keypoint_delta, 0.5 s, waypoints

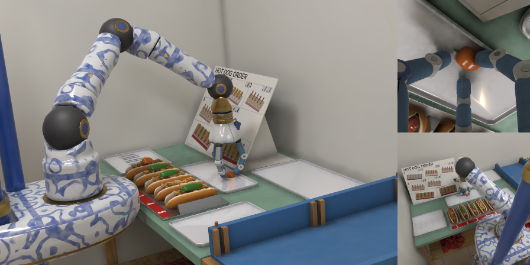R 32 587 1834, 0 100 -1, 54 -1 -84, 32, tips 0 -25 146, 21 12 146, -21 12 146. Base. Camera 609, -2 24 97, 100 9 0

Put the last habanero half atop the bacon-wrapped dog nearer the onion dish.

R500504500504501495497501505t500504500i496498500m504498500 B500500500
